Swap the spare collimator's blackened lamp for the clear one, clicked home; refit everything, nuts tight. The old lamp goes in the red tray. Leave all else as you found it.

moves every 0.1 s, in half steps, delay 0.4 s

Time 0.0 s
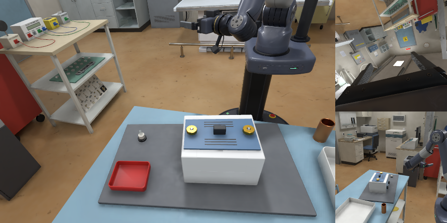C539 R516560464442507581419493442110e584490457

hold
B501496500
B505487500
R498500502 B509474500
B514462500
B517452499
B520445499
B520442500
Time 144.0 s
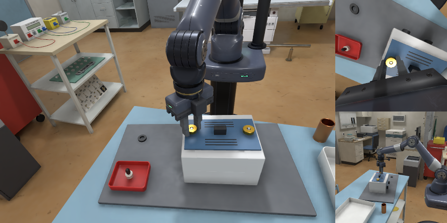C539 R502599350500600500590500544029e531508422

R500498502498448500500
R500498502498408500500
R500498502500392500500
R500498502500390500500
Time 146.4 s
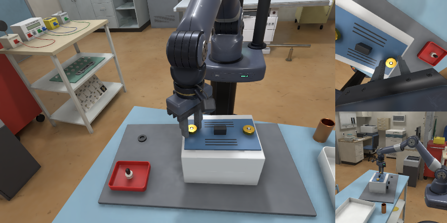C539 R502599350500600500429500429037e531508422

R500498502498388500500
R500498504498398500486
R500498504500442500500
R500498502500498500500
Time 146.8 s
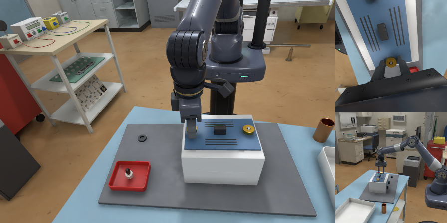C539 R502599350500600500505500400037e531508422

R500498502500554500500
R500498502500592500500
R500498502500608500500
R500498502500610500500
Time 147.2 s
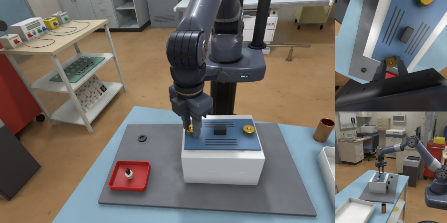C539 R502599350500600500557500418030e531508422

R500498502500612500500
R500498502500610500500
R500498502502612500500
R500498502502612500500
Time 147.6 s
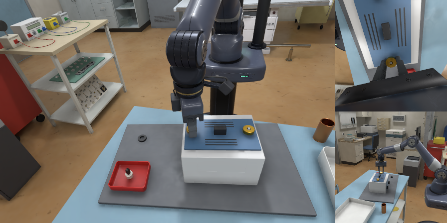C539 R502599350500600500493500400029e531508422

R500498502500610500500
R500498502500610500500
R500498502502612500500
R500498502500610500500
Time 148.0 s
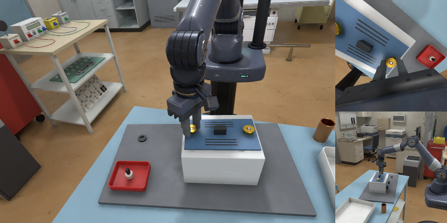C539 R502599350500600500421500439029e531508422

R500498502500610500500
R500498502500610500500
R500498502500612500500
R500498502500612500500
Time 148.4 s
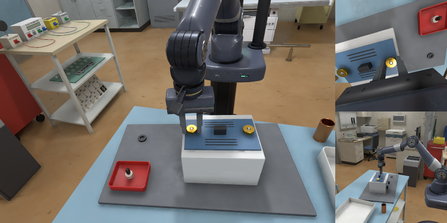C539 R502599350500600500402500518029e531508422

R500498502500610502500
R500498502502610500500
R500498502502612500500
R500498502500612500500
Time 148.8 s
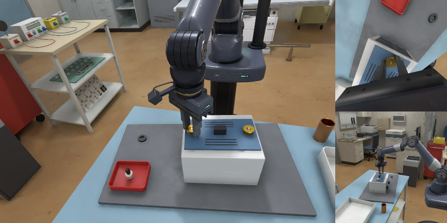C539 R502599350500600500447500585029e531508422

R500498502500612502500
R500498502500610502500
R500498502500614500500
R500498502500612500500
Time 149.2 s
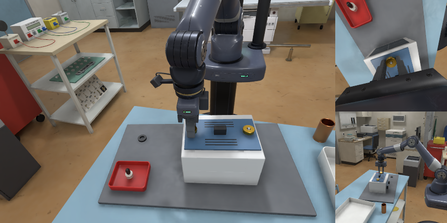C539 R502599350500600500528500596029e531508422

R500498502500612500500
R500498502500602500500
R500498502500564500500
R500498502500524500500
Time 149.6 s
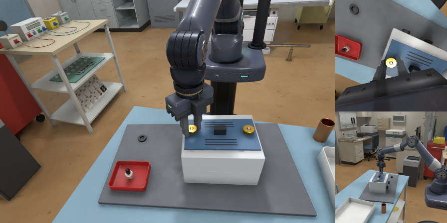C539 R502599350500600500590500543029e531508422

hold
hold
R500498502500492500510
R500498502500478500508
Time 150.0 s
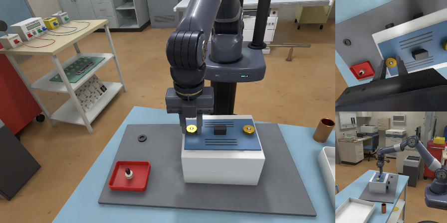C539 R502599350500600500599500485029e531508422

R500498502500442500500
R500500502500410500500
R500500502500394500500
R500498502500392500500
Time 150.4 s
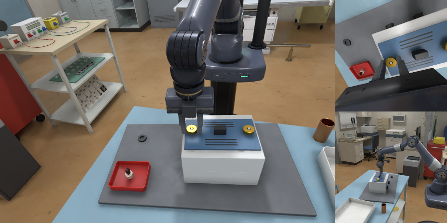C539 R502599350500600500599500489037e531508422

R500498502500392500500
R500498502500390498500
R500498502500390498500
R500498504498390500500
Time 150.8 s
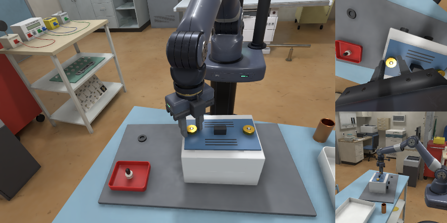C539 R502600350500600500585500553037e531508422

R500498504498390500500
R500498502500390500500
R500498500500390500500
R500498502500390500500
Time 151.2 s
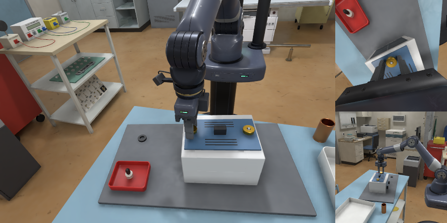C539 R502599350500600500519500598037e531508422

R500498502500390498500
R500498502500392498500
R500500502500392500500
R500500504498392500500
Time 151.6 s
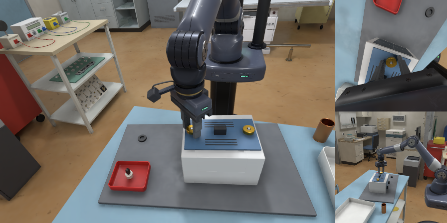C539 R502599350500600500432500574037e531508422

R500498502498392500500
R500496502500392500500
R500498502500392500500
R500500502500390500500
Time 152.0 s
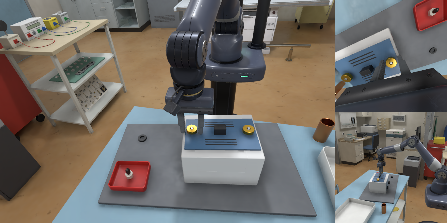C539 R502600350500600500401500511037e531508422

R500498502500392500500
R500498502500392500500
R500498502498392500500
R500498502498390498500
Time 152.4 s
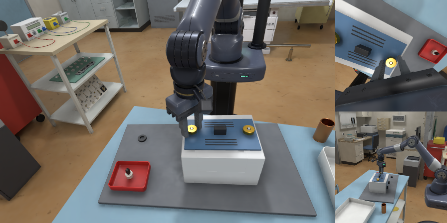C539 R502600350500600500424500435037e531508422

R500498502500392500500
R500500502500392500500
R502498502500390500500
R500498504500400500486
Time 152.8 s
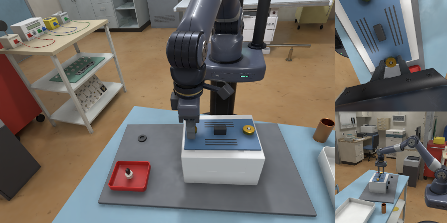C539 R502599350500600500496500400037e531508422

R500498504498442500500
R500498502498498500500
R500498502500554500500
R500498502500592500500
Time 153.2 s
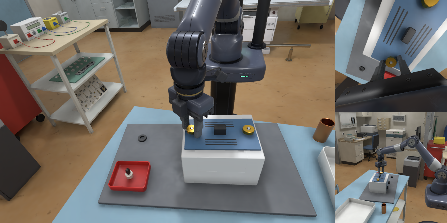C539 R502599350500600500576500435034e531508422

R500498502500606500500
R500498502500610500500
R500498502500610500500
R500498502500610500500
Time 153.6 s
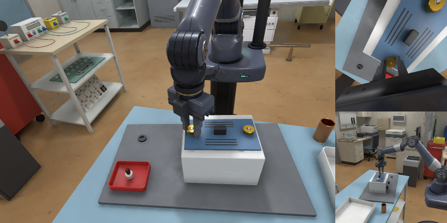C539 R502600350500600500562500421029e531508422

R500498502500610500500
R500498502502610500500
R500498502502610500500
R500498502500608500500
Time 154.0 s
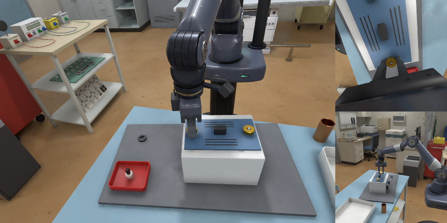C539 R502600350500600500485500401029e531508422

R500498502500610500500
R500498502500610500500
R500498502500610500500
R500498502500610500500
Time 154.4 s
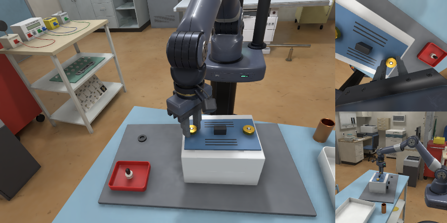C539 R502600350500600500417500444029e531508422

R500498502500610500500
R500498502500610500500
R500498502500608500500
R500498502502608500500
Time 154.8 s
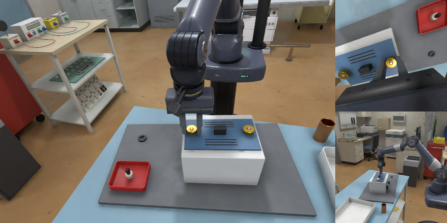C539 R502600350500600500403500523029e531508422

R500498502502610500500
R500498502500608502500
R500498502500610502500
R500498502500608500500
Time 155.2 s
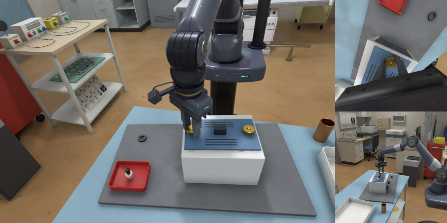C539 R502600350500600500451500587029e531508422

R500498502500610500500
R500498502500608500500
R500498502500610500500
R500498502500610500500
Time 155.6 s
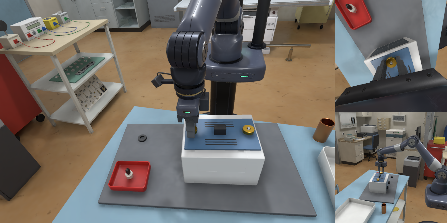C539 R502600350500600500531500595029e531508422

R500498502500610500500
R500498502500602500500
R500498502500564500500
R500498502500522500500
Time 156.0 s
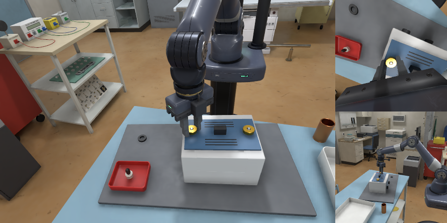C539 R502600350500600500590500543029e531508422

hold
hold
R500498502500492500510
R500498502500480500508
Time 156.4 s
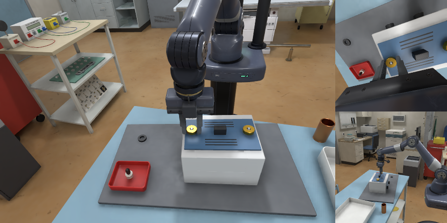C539 R502600350500600500599500486029e531508422

R500498502500446500500
R500500502500416500500
R500500502500402500500
R500498502500400500500
R500498502500398500500
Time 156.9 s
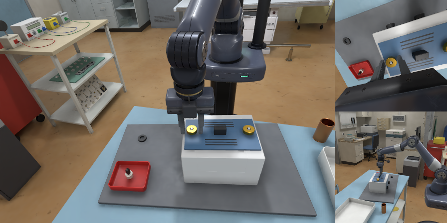C539 R502600350500600500600500497037e531508422

R500498502500398500500
R500498502500398498500
R500498502500398498500
R500498502500398500500
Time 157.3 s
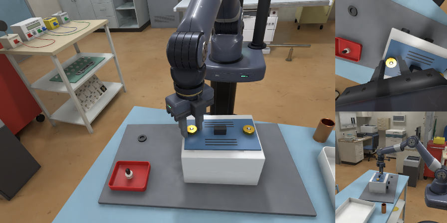C539 R502600350500600500582500557037e531508422

R500498502500400500500
R500498502498398500500
R500500504498398500500
R500498504500400500500
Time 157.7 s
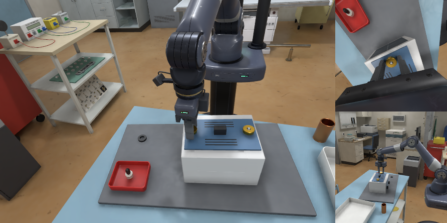C539 R502600350500600500518500598037e531508422

R500498502500398500500
R500498502500400500500
R500498502500400500500
R500498502500398500500
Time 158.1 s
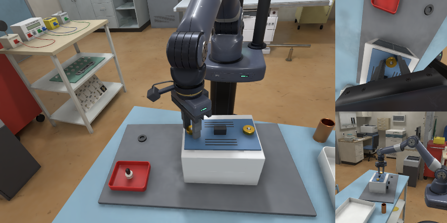C539 R502600350500600500445500584037e531508422

R500498502500400500500
R500498502500400500500
R500498502500396500500
R500498502500398498500
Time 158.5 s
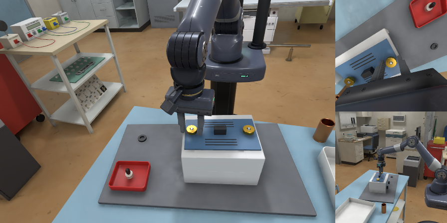C539 R502600350500600500402500522037e531508422

R500498502500398498500
R500500502500398500500
R500500502498406500475
R500498502498450500500
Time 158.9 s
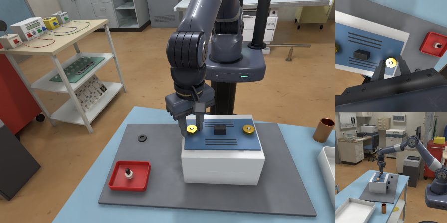C539 R502600350500600500414500448037e531508422

R500498502500498500500
R500498502500548500500
R500498502500582500500
R500498502500596500500
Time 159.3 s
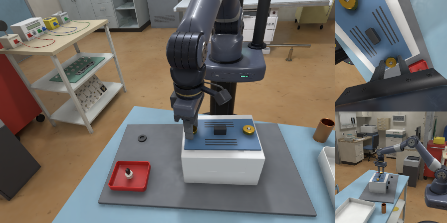C539 R502600350500600500472500404036e531508422

R500498502500600502500
R500498502500598500500
R500498502500598500500
R500498502500598500500
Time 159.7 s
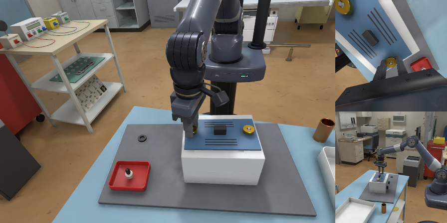C539 R502600350500600500440500420028e531508422

R500498502500598500500
R500498502500598500500
R500498502500598500500
R500498502500600500500
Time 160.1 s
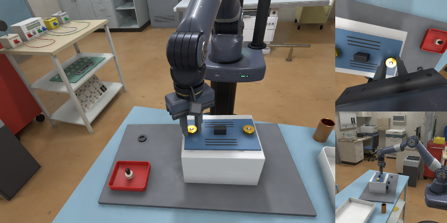C539 R502600350500600500404500473028e531508422

R500498502500598500500
R500498502502598500500
R500498502502598500500
R500498502500596500500
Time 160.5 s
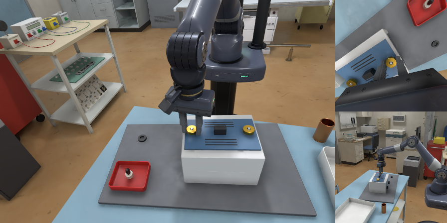C539 R502600350500600500411500545028e531508422

R500498502500596502500
R500498502500582502500
R500498502500568500500
R500498502500562500500
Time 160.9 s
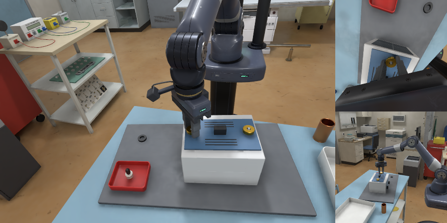C539 R502600350501600500465500594028e531508422

R500498502500556500500
R500498502500536500500
hold
hold
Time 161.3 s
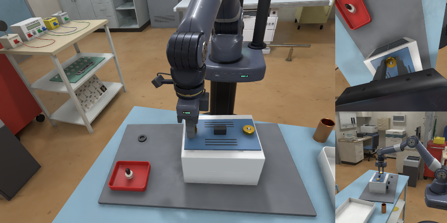C539 R502600350500600500526500596028e531508422

R500498502500522500500
R500498502500538500500
R500498502500528500500
R500498502500512500500
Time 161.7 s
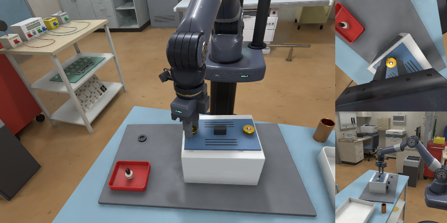C539 R502600350500600500551500586028e531508422

hold
hold
R500498502500502500512
hold
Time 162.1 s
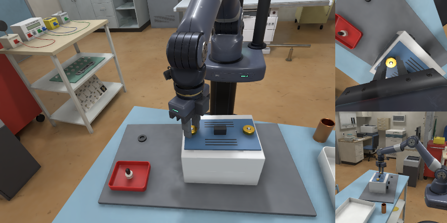C539 R502600350500600500565500576028e531508422

hold
R500498502500502500500
hold
hold
